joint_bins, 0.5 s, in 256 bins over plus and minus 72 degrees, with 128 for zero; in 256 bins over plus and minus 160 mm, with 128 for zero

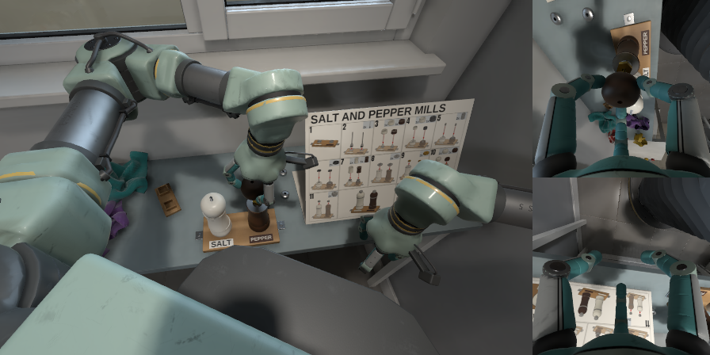R joints 80 35 -95 128 -137 105 142, 365 -123 88, 0 0 -100, -15 99 0, 63, tips 0 -40 147, 34 20 147, -34 20 146. L joints 89 34 -86 132 -139 132 -83, 370 165 186, 6 20 -98, -67 -72 -18, 49, tips 0 32 146, 29 -16 146, -28 -16 146. Torso joints 364. Base. Head 21 52. Camera 96 28 611, 57 22 -79, 37 -93 0

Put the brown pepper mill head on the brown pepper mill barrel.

128 128 128 128 128 128 128 113 128 128 128 128 128 128 128 128 128 125 127 126 127 126 126 130 62 128 128 128 128 128 128 128 128 128 128 128 128 128 128 128
